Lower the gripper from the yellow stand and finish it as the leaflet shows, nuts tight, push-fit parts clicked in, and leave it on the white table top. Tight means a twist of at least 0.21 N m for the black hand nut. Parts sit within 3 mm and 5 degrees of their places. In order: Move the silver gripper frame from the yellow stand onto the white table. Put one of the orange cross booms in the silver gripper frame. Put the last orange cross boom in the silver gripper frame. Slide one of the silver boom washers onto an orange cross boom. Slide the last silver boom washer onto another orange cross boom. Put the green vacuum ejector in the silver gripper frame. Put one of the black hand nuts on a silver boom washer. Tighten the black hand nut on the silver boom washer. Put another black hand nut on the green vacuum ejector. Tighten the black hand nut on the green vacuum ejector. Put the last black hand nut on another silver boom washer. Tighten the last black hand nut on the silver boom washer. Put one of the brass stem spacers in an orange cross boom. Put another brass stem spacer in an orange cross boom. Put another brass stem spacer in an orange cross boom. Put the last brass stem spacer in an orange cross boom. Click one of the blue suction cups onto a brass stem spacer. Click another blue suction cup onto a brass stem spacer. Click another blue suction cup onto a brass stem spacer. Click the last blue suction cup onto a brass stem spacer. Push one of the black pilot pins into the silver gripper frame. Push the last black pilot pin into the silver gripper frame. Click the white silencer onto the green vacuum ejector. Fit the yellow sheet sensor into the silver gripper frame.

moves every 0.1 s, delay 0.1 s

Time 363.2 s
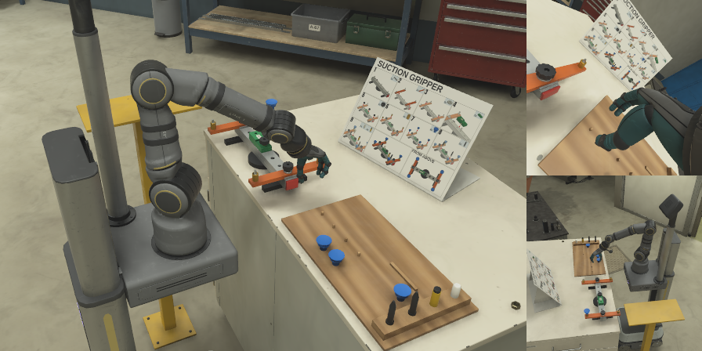C535 R535709546501600500587499549046t513510604i520568605m505569605e443630523

R513512436500508501500
R512525441499508500500
R511535450499507500500
R508540459499506500500
R506538470499505500500
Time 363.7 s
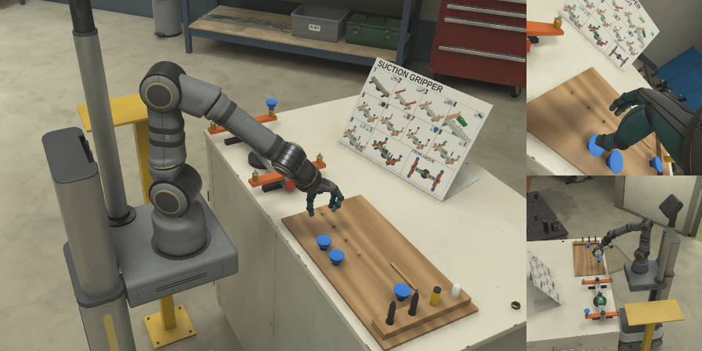C535 R540720522500600501592499540046t513510604i520568605m505569605e453629518

R504533481499504500500
R502524491
R501513497
hold
hold
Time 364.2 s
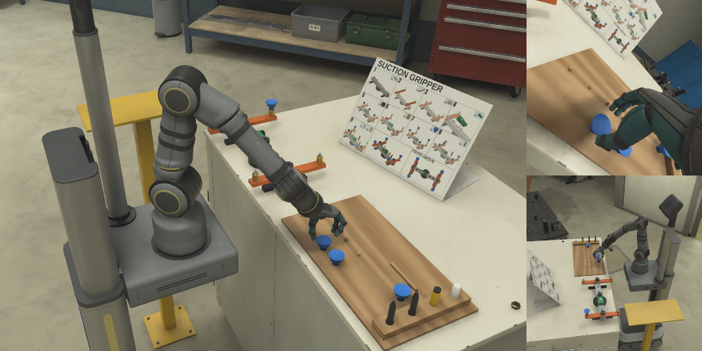C535 R541729517500600500593500537046t513510604i520568605m505569605e461630515

hold
hold
hold
hold
R501500501
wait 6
R500507500
R500513500
